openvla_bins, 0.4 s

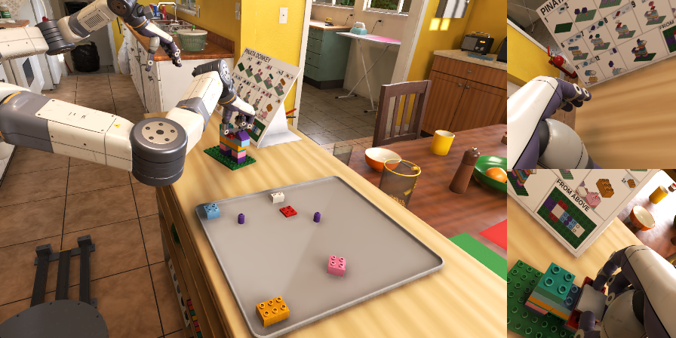R -55 -112 988, -12 83 55, 75 -29 59, 16, tips 17 25 106, 17 68 108, 6 44 64, -10 42 57, -22 42 52. L -302 -348 1075, -4 87 50, -69 33 -64, 96, tips 15 12 123, 21 -106 124, 4 -106 125, -13 -107 122, -28 -104 102. Camera 495, 4 -87 -50

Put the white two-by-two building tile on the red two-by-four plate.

129 128 128 128 128 128 35 128 127 129 128 130 129 128 128 128 128 128 128 128 128 128 128 128 128 128 128 128 255 128 128 128 128 128 128 128 128 128 128 128 128 128 128 128
